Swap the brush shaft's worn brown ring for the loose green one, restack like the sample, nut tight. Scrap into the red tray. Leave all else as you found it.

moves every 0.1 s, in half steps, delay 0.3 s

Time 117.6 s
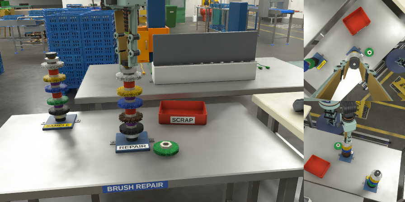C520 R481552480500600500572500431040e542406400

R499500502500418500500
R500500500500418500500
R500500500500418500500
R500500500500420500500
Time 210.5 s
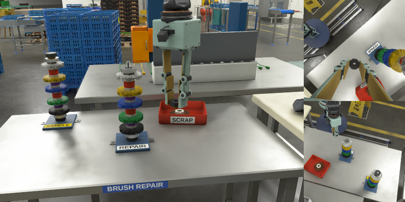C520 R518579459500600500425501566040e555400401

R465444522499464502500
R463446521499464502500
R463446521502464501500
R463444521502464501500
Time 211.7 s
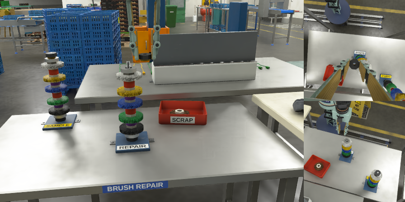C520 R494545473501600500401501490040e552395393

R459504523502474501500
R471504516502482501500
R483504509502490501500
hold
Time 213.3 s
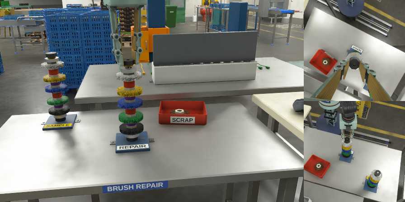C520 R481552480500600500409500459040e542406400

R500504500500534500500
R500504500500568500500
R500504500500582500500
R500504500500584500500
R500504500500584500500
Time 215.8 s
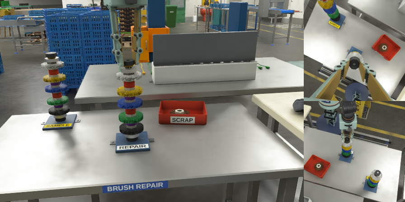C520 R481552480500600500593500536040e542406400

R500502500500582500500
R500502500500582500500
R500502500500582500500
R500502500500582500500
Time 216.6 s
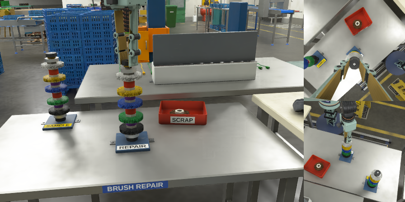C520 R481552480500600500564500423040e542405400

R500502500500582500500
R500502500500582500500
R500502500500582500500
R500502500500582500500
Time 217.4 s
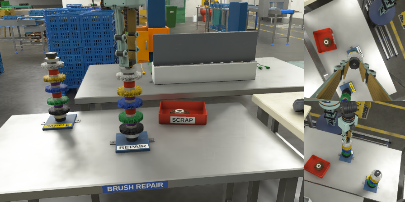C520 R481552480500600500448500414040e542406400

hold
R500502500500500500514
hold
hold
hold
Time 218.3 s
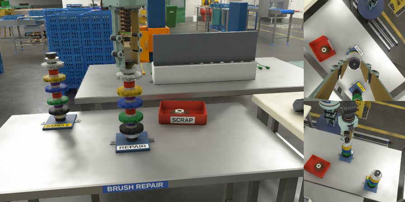C520 R481553480500600500433500426054e542406400

R500500500500430500500
R499498502500420500500
R500498500500418500500
R500500500500418500500
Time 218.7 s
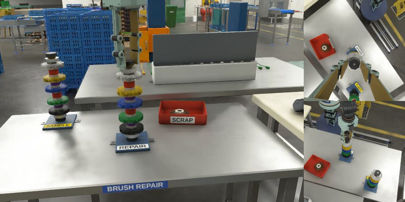C520 R481553480500600500444500417054e542406400

R500500500500418500500
R500500500500420500500
R500500500500420500500
R500500500500418500500
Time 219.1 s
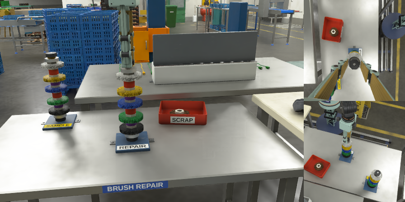C520 R481552480500600500502500400054e542406400

R500500500498418499500
R500498500498420499500
R499500502500420500500
R500500500500418500500
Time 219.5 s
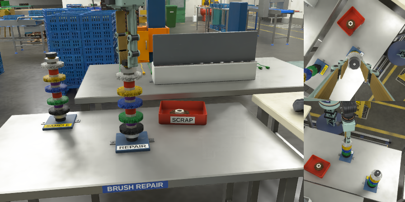C520 R481552480500600500559501420054e542406400

R500500500500418500500
R500500500500420500500
R500500500500420500500
R500500500500418500500
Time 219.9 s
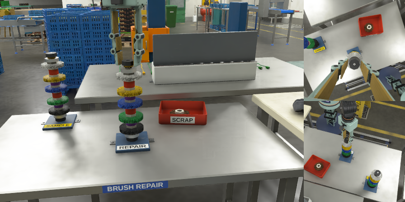C520 R481552480500600500595500469054e542406401

R500500500500418500500
R500500500500418500500
R500500500500420500500
R500500500500420500500
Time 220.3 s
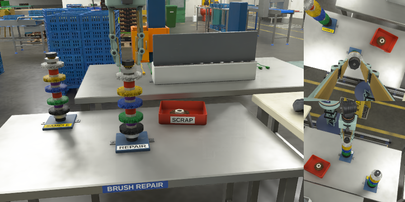C520 R481552480500600500596500529054e542406401

R500500500500418500500
R500500500500418500500
R500500500500420500500
R500500500500420500500
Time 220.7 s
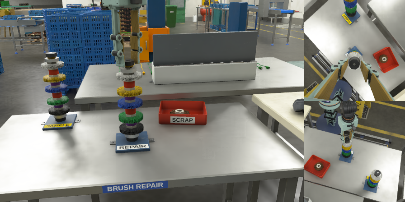C520 R481552480500600500561500579054e542406401

R500502500500418500500
R500502500500418500500
R500500500500420500500
R500498500500420500500
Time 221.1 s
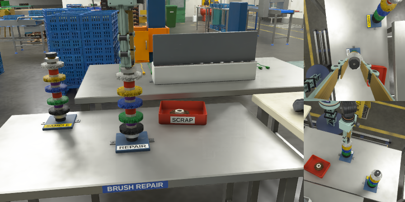C520 R481552480500600500505500600054e542406401

R500500500500418500500
R500500500500418500500
R500500500500418500500
R500500500500420500500
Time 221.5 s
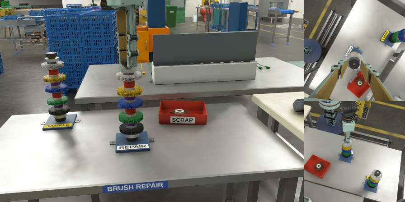C520 R481552480500600500446500584054e542406401

R500500500500420500500
R500500500500418500500
R500500500500436500500
R500500500500470500500
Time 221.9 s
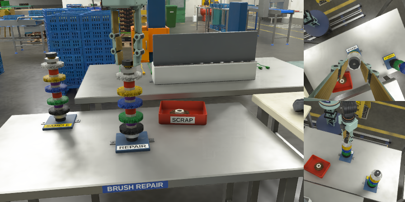C520 R481552480500600500407500537054e542406400

hold
hold
hold
R500500500500502500460
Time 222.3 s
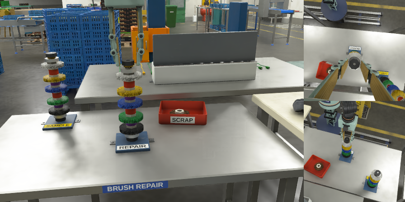C520 R481552480500600500400500493054e542406400

R500500500500500500460
R500500500500500500460
R500500500500500500460
hold
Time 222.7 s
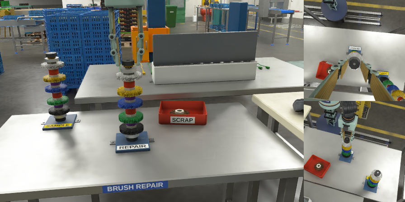C520 R481552480500600500400500494052e542406400

hold
R500500500500518500500
R500500500500552500500
R500500500500574500500
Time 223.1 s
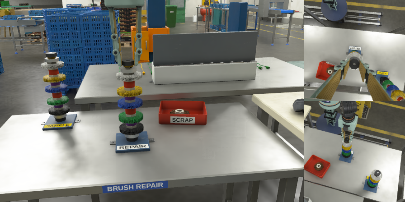C520 R481552480500600500400500494040e542406400

R500500500500580500500
R500500500500582500500
R500500500500582500500
R500500500500582500500
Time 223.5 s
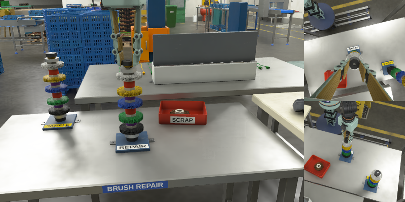C520 R481552480500600500406500534040e542406400

R500500500500582500500
R500500500500582500500
R500500500500580500500
R500500500500580500500
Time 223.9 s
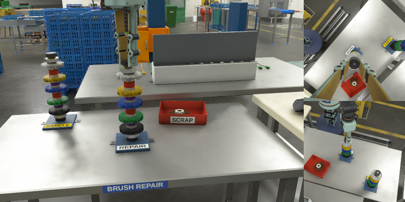C520 R481552480500600500443500582040e542406401

R500500500500582500500
R500500500500582500500
R500500500500582500500
R500500500500582500500
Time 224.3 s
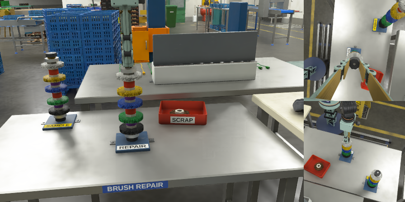C520 R481552480500600500500500600040e542406401

R500500500500580500500
R499500502500580500500
R499500502500582500500
R499500502500582500500
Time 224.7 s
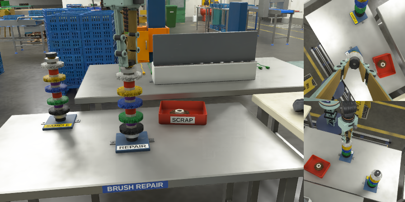C520 R481552480500600500559500581040e542406401

R499500502500582500500
R499500502500582500500
R499500502500580500500
R499500502500580500500
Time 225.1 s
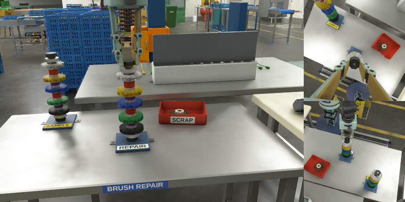C520 R481552480500600500595500533040e542406401

R499500502500582500500
R500500500500582500500
R500500500500582500500
R502500501500582500500
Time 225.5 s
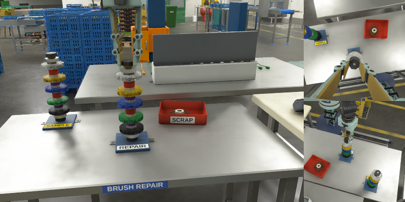C520 R481552480500600500596500472040e542406401

R502500501500582500500
R502500501500580500500
R500500500500580500500
R500500500500582500500
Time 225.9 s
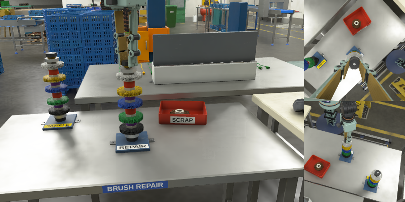C520 R481553480500600500562500421040e542406400

R500500500500582500500
R502500501500582500500
R502500501500582500500
R502500501500582500500
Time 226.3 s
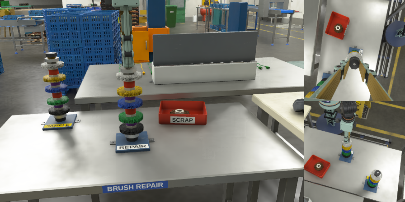C520 R481553480500600500505500400040e542406400

R500500500500578500500
R500500500500554500500
hold
hold
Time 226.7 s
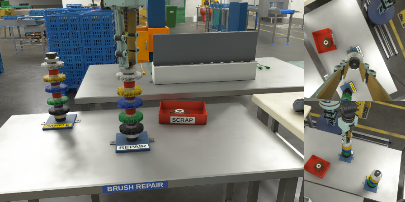C520 R481553480500600500447500415040e542406400

hold
R500500500500500500514
hold
hold
hold
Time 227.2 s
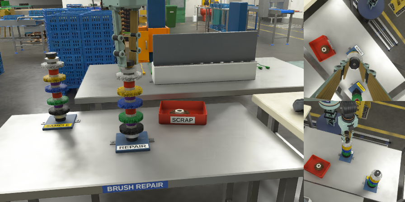C520 R481553480500600500434500425040e542406400

hold
hold
R500500500500488500500
R500500500500456500500
R500500500500428500500
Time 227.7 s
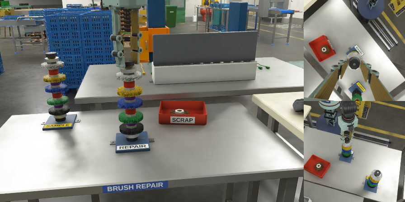C520 R481553480500600500434500425054e542406400

R500500500500418500500
R500500500500418500500
R500500500500420500500
R500500500500420500500
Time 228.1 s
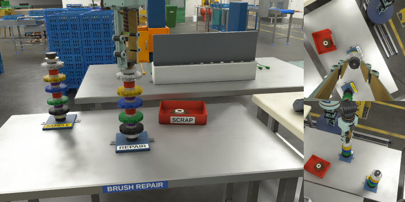C520 R481553480500600500458500409054e542406400

R500500500500418500500
R500500500500418500500
R500500500500420500500
R500500500500420500500
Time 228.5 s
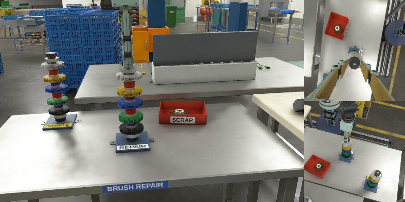C520 R481553480500600500518500402054e542406400

R500500500500418500500
R500500500500418500500
R500500500500418500500
R500500500500420500500
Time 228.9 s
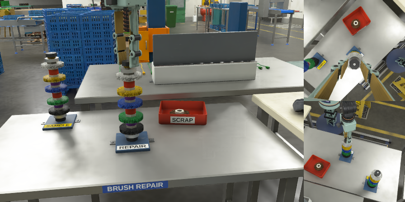C520 R481553480500600500572500430054e542406401

R500500500500420500500
R500500500500418500500
R500500500500418500500
R500500500501420498500
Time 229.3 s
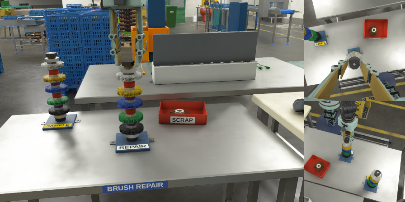C520 R481553480500600500599500485054e542406401

R500500500500420500500
R500500500500418500500
R502500501500418500500
R500500500500418500500
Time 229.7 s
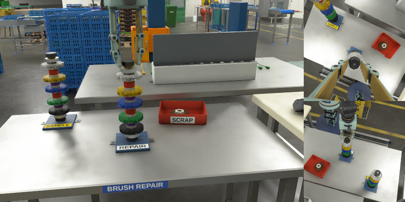C520 R481553480500600500589500545054e542406401

R500500500500420500500
R500502500500420500500
R500500500500418500500
R500500500500418500500
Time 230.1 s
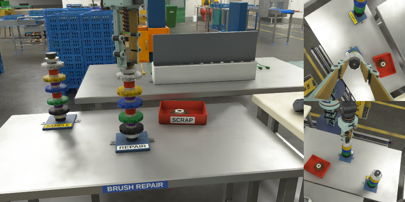C520 R481553480500600500547500588054e542406401

R500500500500420500500
R500500500500420500500
R500500500500418500500
R500500500500418500500
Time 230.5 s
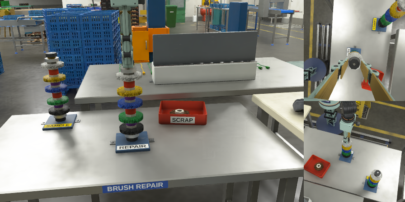C520 R481553480500600500487500599054e542406401

R500500500500420500500
R500500500500420500500
R500500500500418500500
R500500500500418500500
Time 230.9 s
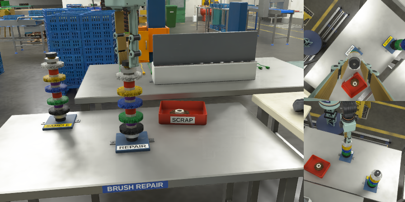C520 R481553480500600500432500574054e542406401

R500500500500420500500
R500500500500440500500
hold
R500500500499494502500
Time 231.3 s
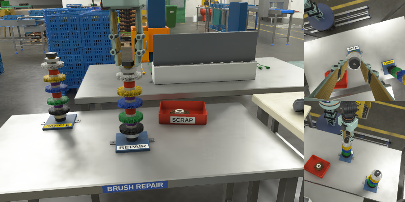C520 R481553480500600500402500521054e542406401

hold
R500500500500502500500
hold
hold
